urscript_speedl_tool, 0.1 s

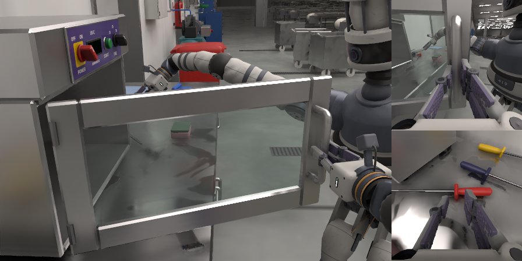R -238 375 1302, -66 63 -42, -52 2 85, 31. L 251 297 656, -18 1 98, 98 0 18, 15. Camera 465, -1 35 94, 100 2 0

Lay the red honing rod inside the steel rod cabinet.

speedl(in_tool([-0.041, 0.001, 0.061, 0.03, 0.01, 0.04]), a=5) # right
rq_move(189) # right
speedl(in_tool([0.000, 0.000, 0.000, 0.00, 0.00, 0.00]), a=5) # left
rq_move(255) # left
